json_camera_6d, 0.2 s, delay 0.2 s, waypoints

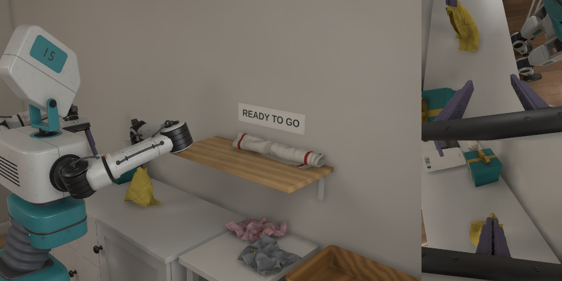R -295 102 1831, -14 53 84, 97 -7 21, 2. L -558 65 1956, 38 92 -12, -71 21 -67, 85. Base. Camera 839, -1 -96 -29
{"right": {"position": [-0.295, 0.102, 1.831], "rotation": [-0.175, -0.844, 0.507, 0.974, -0.075, 0.212], "gripper": 0.002}, "left": {"position": [-0.558, 0.065, 1.956], "rotation": [0.592, -0.342, -0.730, -0.708, 0.211, -0.674], "gripper": 0.085}, "base": [0.000, 0.000, 0.000]}

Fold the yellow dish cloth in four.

{"right": {"position": [-0.275, 0.110, 1.803], "rotation": [-0.176, -0.844, 0.507, 0.974, -0.075, 0.213], "gripper": 0.000}, "left": {"position": [-0.528, 0.065, 1.955], "rotation": [0.587, -0.352, -0.729, -0.708, 0.214, -0.673], "gripper": 0.085}, "base": [0.000, 0.000, 0.000]}
